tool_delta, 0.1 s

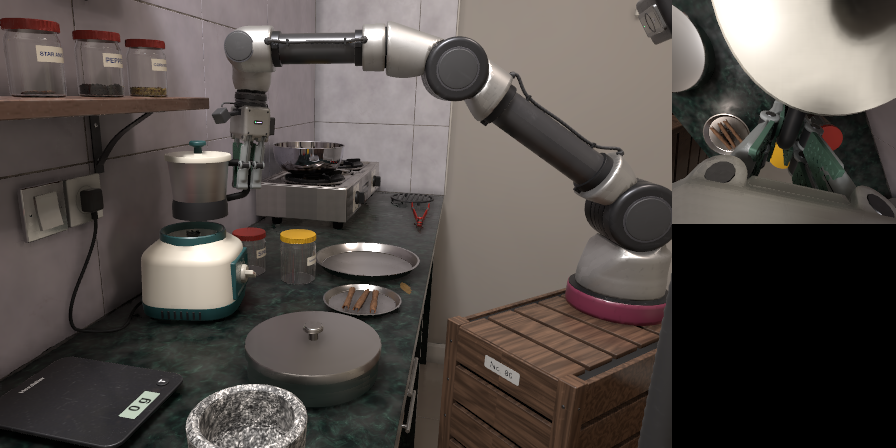R -179 177 1022, -6 100 -5, -54 1 84, 11. Camera 435, 0 25 97, 100 -2 0

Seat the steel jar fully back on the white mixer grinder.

R511519518499501495498
